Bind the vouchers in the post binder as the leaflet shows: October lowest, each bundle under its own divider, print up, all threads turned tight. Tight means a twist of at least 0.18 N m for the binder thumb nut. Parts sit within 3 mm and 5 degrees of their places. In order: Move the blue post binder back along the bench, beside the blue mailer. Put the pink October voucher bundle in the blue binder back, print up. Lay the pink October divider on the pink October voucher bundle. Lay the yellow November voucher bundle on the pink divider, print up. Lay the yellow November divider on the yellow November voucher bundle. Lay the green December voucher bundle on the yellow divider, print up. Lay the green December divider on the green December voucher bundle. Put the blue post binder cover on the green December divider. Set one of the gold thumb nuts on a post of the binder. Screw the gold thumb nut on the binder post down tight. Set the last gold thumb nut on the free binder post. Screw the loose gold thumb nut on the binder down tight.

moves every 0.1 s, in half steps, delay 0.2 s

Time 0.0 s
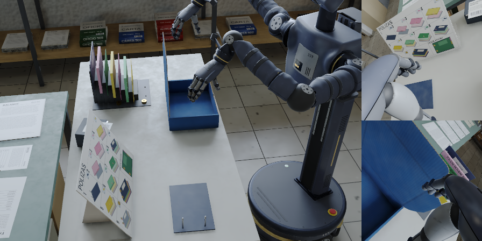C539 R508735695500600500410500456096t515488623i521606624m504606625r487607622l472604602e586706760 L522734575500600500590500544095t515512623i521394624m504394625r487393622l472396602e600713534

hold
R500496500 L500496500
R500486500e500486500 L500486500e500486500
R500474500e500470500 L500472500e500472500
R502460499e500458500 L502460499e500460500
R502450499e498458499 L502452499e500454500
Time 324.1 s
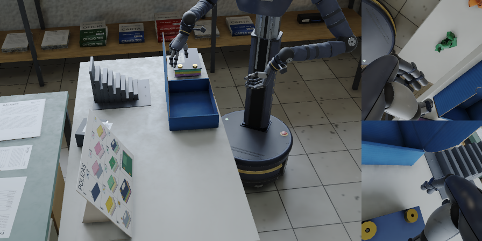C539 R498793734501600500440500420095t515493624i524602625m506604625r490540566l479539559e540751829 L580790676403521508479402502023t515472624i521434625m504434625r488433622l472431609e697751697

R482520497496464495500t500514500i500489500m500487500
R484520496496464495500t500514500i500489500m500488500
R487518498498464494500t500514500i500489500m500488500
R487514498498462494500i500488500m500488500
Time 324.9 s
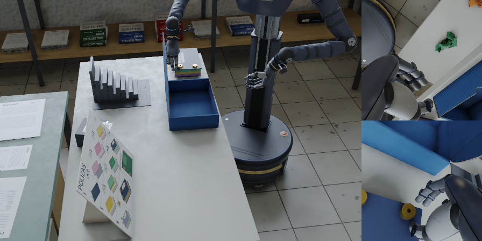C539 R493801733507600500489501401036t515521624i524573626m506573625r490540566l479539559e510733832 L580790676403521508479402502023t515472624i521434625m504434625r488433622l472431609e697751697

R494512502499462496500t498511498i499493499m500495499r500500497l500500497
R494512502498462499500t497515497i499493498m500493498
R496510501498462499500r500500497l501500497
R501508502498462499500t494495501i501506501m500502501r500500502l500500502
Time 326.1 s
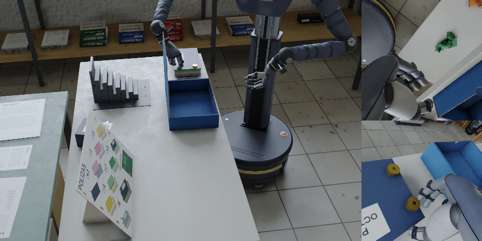C539 R494800734508600503567497425042t513517625i524575626m506571625r490540566l478539559e490724819 L580790676403521508479402502023t515472624i521434625m504434625r488433622l472431609e697751697

R509486503496462501500i500494499
R509488501496462501500t501502500
R508488500496462501500i500499500
R508490500497462503500i500502500
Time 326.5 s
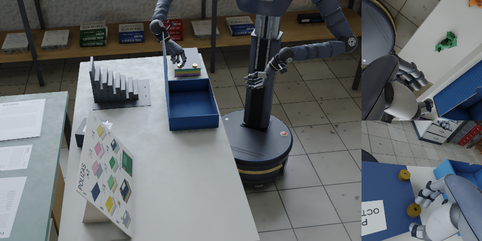C539 R496796735505600502586497450033t514522624i524568625m506571625r490540566l478539559e488723815 L580790677403521508479402502023t515472624i521434625m504434625r488433622l472431609e697751697

R508490500497462503500
R508492500497462503500
R506494498499464502500
R504494499499468502500
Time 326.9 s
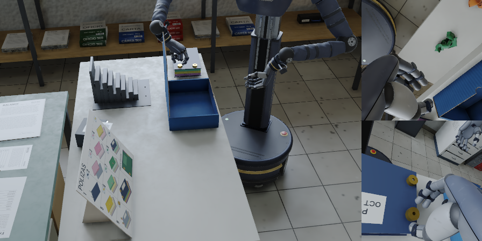C539 R498794735503600501596498473033t515522624i524570625m506571625r490540566l478539559e486724811 L580790676403521508479402502023t515472624i521434625m504434625r488433622l472431609e697751697

R504494499499474502500
R504496499499480502500
R502498499501488502500
hold
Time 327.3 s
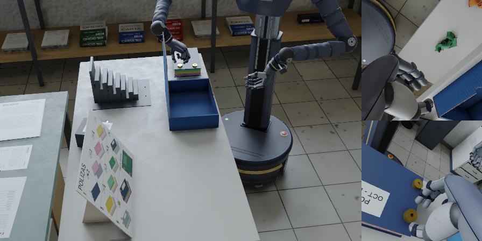C539 R498793734501600500600499495033t515522624i524570625m506571625r490540566l478539559e485726807 L580790676403521508479402502023t515472624i521434625m504434625r488433622l472431609e697751697

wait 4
R502500499
hold
hold
hold
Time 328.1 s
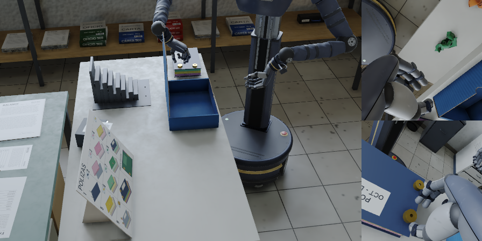C539 R499793734500600500600500498033t515522624i524570625m506571625r490540566l478539559e485726805 L580790676403521508479402502023t515472624i521434625m504434625r488433622l472431609e697751697

R499510502
R497518505
R497522503
R498518501
R500514500498500501500
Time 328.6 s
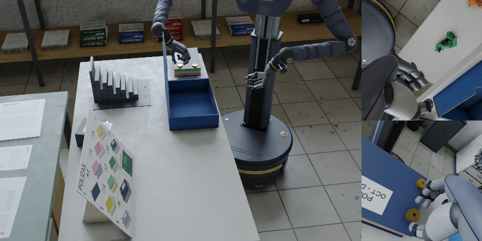C539 R498796735500600500600500498033t515522624i524570625m506571625r490540566l478539559e485727805 L580790676403521508479402502023t515472624i521434625m504434625r488433622l472431609e697751697

R500512500
hold
hold
hold
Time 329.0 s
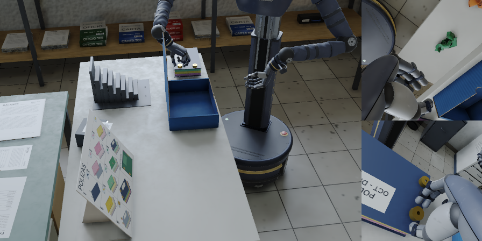C539 R498799735500600499600500498033t515522624i524570625m506571625r490540566l478539559e486729805 L580790676403521508479402502023t515472624i521434625m504434625r488433622l472431609e697751697

R499500498502498499500
R501500498502494499500t500505500i500497500m500496500
R501500498500488500500t500506500i500496500m500495500
R499500498500482500500m500495500
R499500498t500505500i500496500m500495500
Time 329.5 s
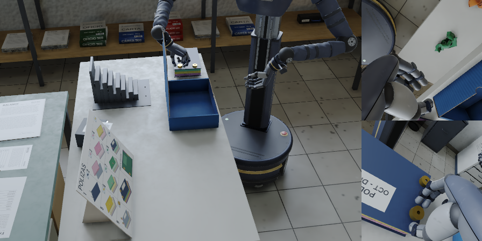C539 R498799734500600500600500500032t515523625i524570625m506570625r490540566l478539559e486730804 L580790677403521508479402502023t515472624i521434625m504434625r488433622l472431609e697751697

R500500500500498500500t500505500i500496500m500495500
R501500502500504500500t500502500i500496500m500495500
R501500502500506500500i500499500m500499500
R500500500500506500500t501507498i499498499m500498499r500500499
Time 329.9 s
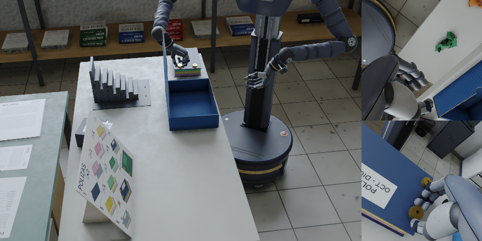C539 R498799734500600500600500508020t515529625i524565625m506563626r490540566l478539559e486730803 L580790676403521508479402502023t515472624i521434625m504434625r488433622l472431609e697751697

R500500500500512500500t502513496i499496498m500496497r500500497l501500497
R500502500500546500500t502516495i499494498m500493497
R501500502500584500500r500500497
R502500501500602500500i499493498r500500497l501500498
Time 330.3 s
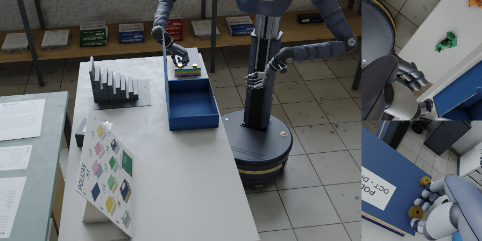C539 R498799734500600500600500498018t514530624i524565625m506562625r490540564l479539558e486729806 L580790676403521508479402502023t515472624i521434625m504434625r488433622l472431609e697751697

R502500501498606501500r500500497l500500498
R502500501498606501500r500500497l500500498e540474576
R504500499500604500500t504514496i499494499r500500497l500500498e555496571
R504498499500600500500e590542567
